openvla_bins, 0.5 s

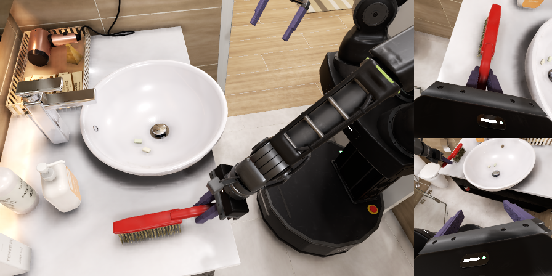R 191 -333 860, -46 83 32, -71 -56 44, 110. L -17 184 697, -53 56 64, -20 -81 55, 22. Camera 1535, 2 -56 -82

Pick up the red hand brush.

128 128 128 128 128 128 255 127 111 112 126 131 129 0
